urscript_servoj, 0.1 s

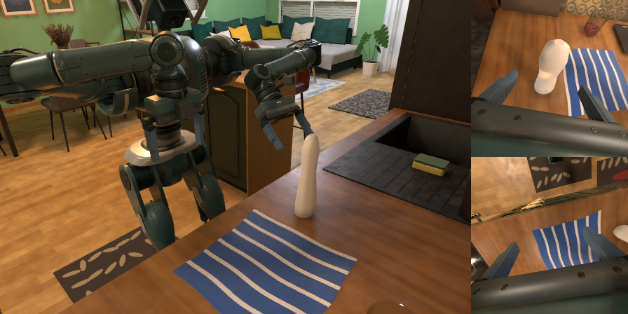R joints 120 56 -102 109 -70 97 -127, 411 -250 254, 0 0 -100, 0 100 0, 110. L joints 97 32 -95 120 -135 79 -96, 509 52 200, 75 -13 -65, -18 -98 -2, 104. Torso joints 430. Camera 968 -625 566, -63 63 -46, 71 70 -2
servoj([2.1017, 0.9759, -1.7785, 1.9040, -1.2160, 1.6976, -2.2198]) # right
rq_move(0) # right
servoj([1.6882, 0.5595, -1.6571, 2.0993, -2.3624, 1.3701, -1.6709]) # left
rq_move(14) # left
set_torso([0.430])

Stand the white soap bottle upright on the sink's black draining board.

servoj([2.1005, 0.9748, -1.7790, 1.9013, -1.2164, 1.6974, -2.2215]) # right
servoj([1.6665, 0.5432, -1.6712, 2.0504, -2.3856, 1.3387, -1.6822]) # left
